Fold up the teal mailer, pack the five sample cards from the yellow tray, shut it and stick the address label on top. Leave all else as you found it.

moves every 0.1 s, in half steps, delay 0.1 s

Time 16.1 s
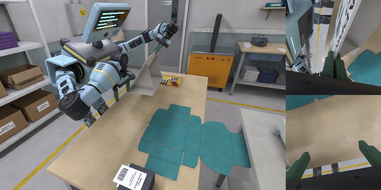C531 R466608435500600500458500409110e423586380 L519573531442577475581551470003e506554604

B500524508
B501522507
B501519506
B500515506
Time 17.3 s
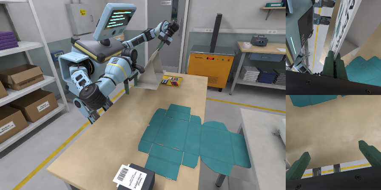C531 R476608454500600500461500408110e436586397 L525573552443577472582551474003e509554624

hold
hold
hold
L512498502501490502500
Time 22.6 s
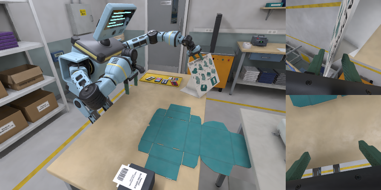C531 R476608454500600500461500408110e436586397 L622601568563577498440551561040e518555605

L461400501500504500500
L467386499500518500500
L477410492500538500500
L455448486500560500500
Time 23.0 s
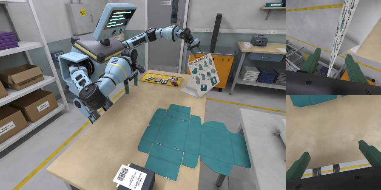C531 R476608454500600500462500408110e436586397 L616584568563577495443551565056e515550610

L418482485500574500500
L396494485499582498500
L393496482499584498500
L394500480500584500500
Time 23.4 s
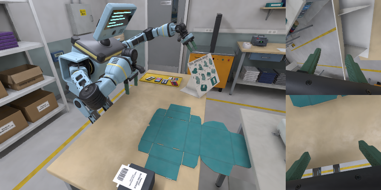C531 R476608454500600500462500408110e436586397 L601578565552577465482551584056e509553625

L394502480500584500500e480524539
L395502481498584501500e485516526
L393500484498584501500
L393502482501584502500
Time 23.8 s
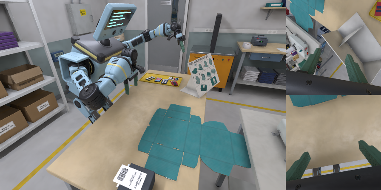C531 R476608454500600500461500408110e436586397 L578578561522577441535551579056e504558634

L395502481501584502500
L395502481501584502500
L395502483501584502500
L395504483501584502500e516494476
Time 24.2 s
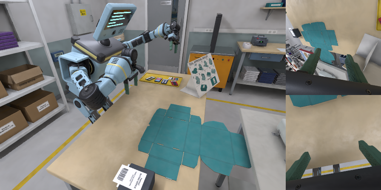C531 R476608454500600500461500408110e436586397 L555578557484577439574550544056e505560634

L395504483501584502500e518488471
L395502483503584501500
L402502485502578499500
L440502491501550502500
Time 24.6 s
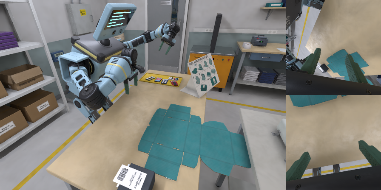C531 R476608454500600500461500408110e436586397 L533578554451578460586550492056e509559628

hold
L498502501
L500502500500500500500
hold
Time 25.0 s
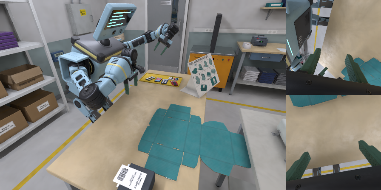C531 R476608454500600500462500408110e436586397 L525578553443577472582551474056e510559625

hold
B500498501
B499495503
B498490506
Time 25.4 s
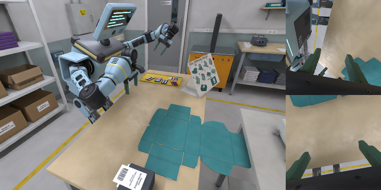C531 R476608454500600500462500408110e436586397 L525578552443577472582551474056e510559625

B498486508
B497483510
B497480513
B496476515
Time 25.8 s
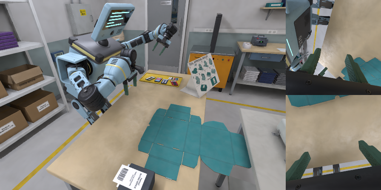C531 R475608451500600500464500407110e436586393 L522578550444577471583551476056e505559623

B496473516
B495471518
B495468520
B495466521
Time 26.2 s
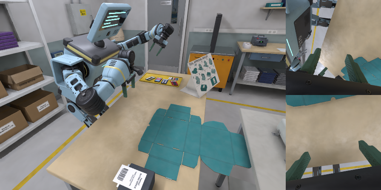C531 R473608445500600500468500405110e437586385 L515578546445577468584551480056e495559618

B495464521
B495463522
B494462523
B494462524
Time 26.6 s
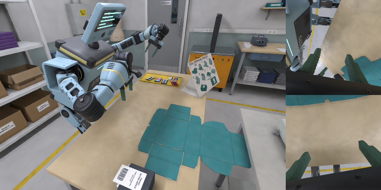C531 R471608436500600500475500403110e438586374 L506578540448577465585551485056e481559611

B494462524
B494462523
B494462523
B495463522
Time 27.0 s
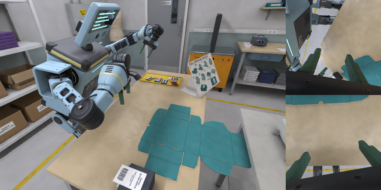C531 R469608427500600500482500402110e441586363 L496578533450577461586551491056e466559602

B495465521
B495467520
B495469519
B496472518
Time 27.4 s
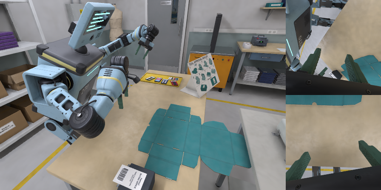C531 R468608418500600500488500401110e444586352 L488578526453578458586551497056e454559592

B496474516
B496477514
B497481512
B498484510
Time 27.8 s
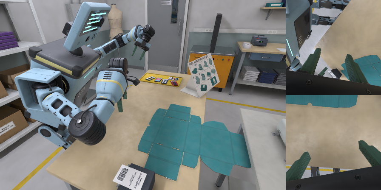C531 R467608411500600500493500400110e447586345 L482578520455578456586551501056e445559585

B498488507
B498492505
B499496502
hold
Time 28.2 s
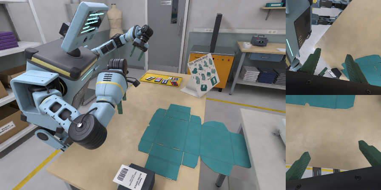C531 R467608408500600500495500400110e448586341 L480578517456578455586551503056e441559581

hold
hold
hold
hold
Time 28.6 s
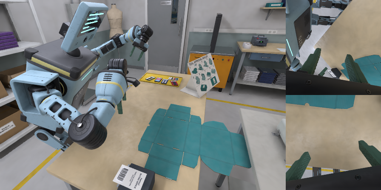C531 R467608408500600500495500400110e448586341 L480578517456577455586551503056e441559581

R500504500 L500504500e506516500
R500516500e504520502 L502518500e512544499
R500532500500500502500e506536502 L502534502500500502500e518570499
R500544500e506546500 L502544502e520584499
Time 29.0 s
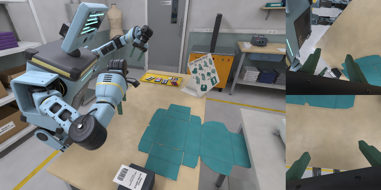C531 R467610408500600500495500400110e449588341 L480580517456577454586551503056e442563581

R500552500e504548498 L500550500e518586499
R500550500e504544498 L500550500e516578499
R500542500e506540498 L500542500e512568497
R500540500e506542500 L500540500e512564497
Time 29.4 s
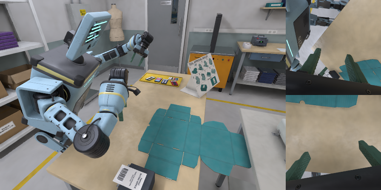C531 R467620408499600500495500400110e450598340 L480590517455577454586552503056e446581581

R500540500e506542500 L500540500e512562497
R502540500e506540500 L500540500e510560498
R500540500e506542498 L500542500e508554500
R500542500e506542498 L498542500e504550502
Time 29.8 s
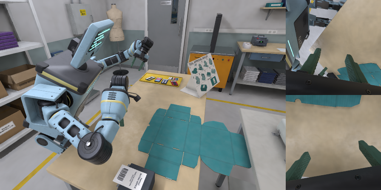C531 R467629408499600500495500400110e451607340 L480599517455577454586552503056e448594580

R500538500e506542500 L498538502500500498500e504546502
R500528500500500498500e506534500 L498528500e504538502
R500514500e506520500 L498514500e504522500
hold
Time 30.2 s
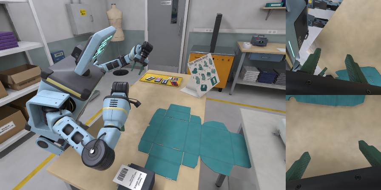C531 R467637408500600500495500400110e452616340 L479607517456577454586551503056e449604581

hold
hold
hold
R506502500 L504506492502500498492
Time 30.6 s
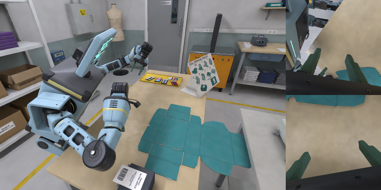C531 R467637408500600500495500400110e453616340 L479607517456577454586551503056e449605581

R542506494500506500500e496478492 L512524455505508490500e517482485
R579508488500510500497e495454488 L520542415511516483492e534470464
R599508483500512500500e498444494 L525550397513518479500e551480447
R601510483500512500500e504446504 L527552395513518477492e557494433
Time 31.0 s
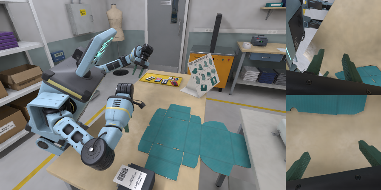C531 R476638407500600500492500400107e452612339 L481612508459582461589545500040e453602577

R601508485500512498500e509450512 L527554397513520475500e556496425
R601508485500514498497e515472521 L527552395513520475492
R603508485500514498500e522488531 L529550394513520477500
R603510485500512498500 L529552392513518477492
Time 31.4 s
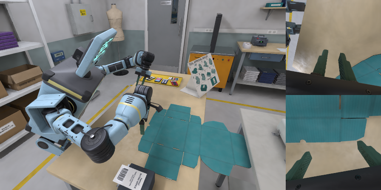C531 R497640403499600500482499402104e454602342 L487623485469592475595529490024e466600561

R603508487500512498500 L529550392511518477500
R601508487500512498500 L527550395511520477493
R601508485500512498500 L529550394513520475500
R599508485500512498496 L529550396513518475492
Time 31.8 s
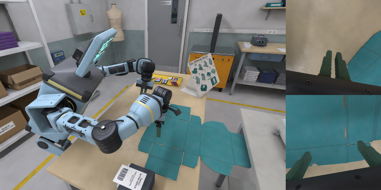C531 R519642400499600500473500404104e461602352 L493634463482598488596515478008e475600539

R585508488500512498500 L523542409509516480500
R572506492500508498500 L518534425507512484500
R564504493498506496500 L517530435507510486500
R544502496498506496500 L514520455505508490500
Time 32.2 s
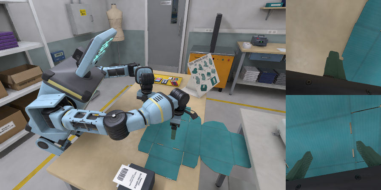C531 R537644397498600501465500406100e467601368 L498644443495600498594504467000e477600517

L507508482
R504500500
L500500500
hold
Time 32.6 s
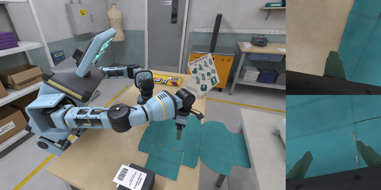C531 R543644396500600500463500407100e469600375 L500646437500600501593500463000e477600511

R498522504 L498518500
R494548508 L496540500498500500500
R494566506 L498554500
R496566502 L498556502
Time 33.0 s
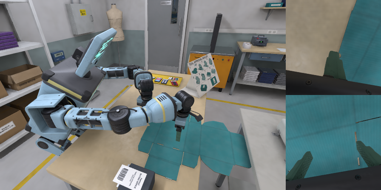C531 R542649397500600500463500407100e469603374 L499650437500600500593500463000e477603511

R498558500 L498548500
R500546502 L500534500
R500528500 L500518500
R500522500
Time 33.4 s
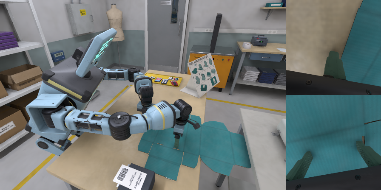C531 R542660397500600500463500407100e469609372 L499660438500600500593500463000e477608512

hold
hold
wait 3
L506502500
hold
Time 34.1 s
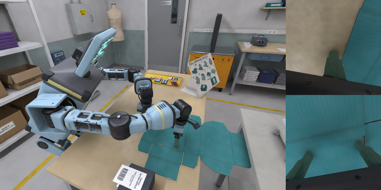C531 R542660397501600500463500407100e469609372 L499661438500600500593500463000e477609512

hold
L502504498
L502508498
hold
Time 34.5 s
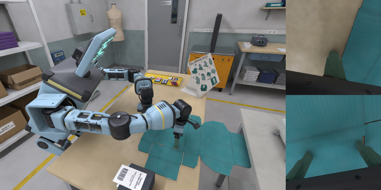C531 R542660397501600500463500407100e469609372 L499661438500600500593500463000e477609512

hold
L502506500
L502510500
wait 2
R500532500 L508506498
R500538500 L514504495
R500540500 L524502491500502500500
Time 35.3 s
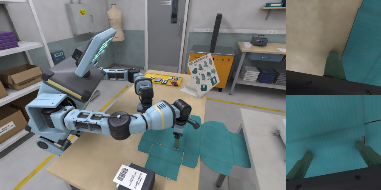C531 R542660397501600500463500407100e469609372 L500662437500600500593500463000e477609512

L526502491
L520502493500500500500
hold
hold
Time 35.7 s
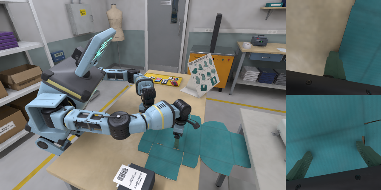C531 R542660397501600499463500407100e469609372 L502662437499600500593501463000e477609509

hold
L516498495
L518486493
L518470491
R498540502502498504500 L521462489
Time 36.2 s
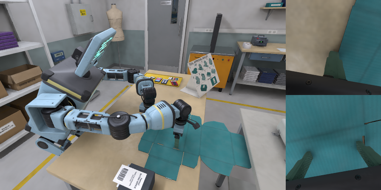C531 R542660397501600499462500407100e469609372 L502660437499600501593501463000e477608508

L523464489
R498540502 L527466487
L533468484
L541470482
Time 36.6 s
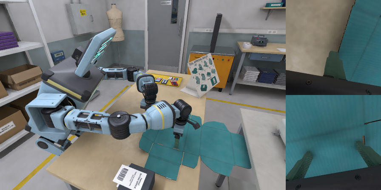C531 R542660397501600500462500407100e469609373 L505652436499600501593502463000e477604506

L549476478
L557486475
L561496473
L559508475490498495500
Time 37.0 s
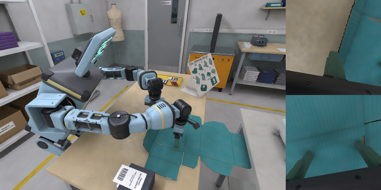C531 R542660397501600499462500407100e469609373 L512645433499600501593501463000e475600498

L553510479480498491500
L549516482467498488500
L547520484461496484500
L543524486457492484500
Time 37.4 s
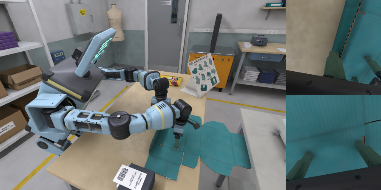C531 R542660397501600500462500407100e469609373 L522646428505599487593491464000e474601497

L537526486459492486500
L526520491474496491500
L508510498496498498500
L475494511533504512500
